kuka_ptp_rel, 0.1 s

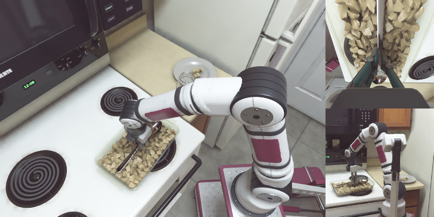R joints 21 19 0 111 -11 49 -67, 712 -198 995, -2 -14 -99, 80 -60 7, 9. Torso joints 375. Camera 649 207 1780, -3 -58 -81, -100 5 0

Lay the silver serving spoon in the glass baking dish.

PTP_REL {A1 0.01, A2 0.24, A3 -0.03, A4 0.17, A5 -0.06, A6 -0.41, A7 0.06}
GRIP(0.4)
